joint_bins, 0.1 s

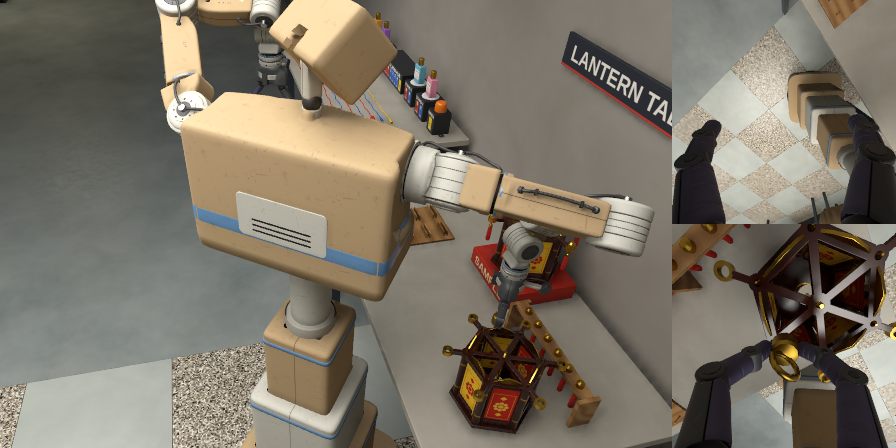R joints 53 87 -92 131 -59 -26 -56, 161 -431 257, 0 0 -100, -100 -3 0, 22, tips 0 -19 145, 0 20 146. L joints 132 38 -112 111 -84 32 -112, 352 280 544, 0 0 -100, 0 -100 0, 126, tips 0 75 146, 0 -74 147. Torso joints 734. Base. Camera -821 -409 1231, 73 30 -62, 40 -91 2

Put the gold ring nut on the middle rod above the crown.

128 128 128 128 128 128 128 16 128 128 128 128 128 128 128 128 128 127 128 128 127 255 128 128 128 128 128 128 128 120 123 126
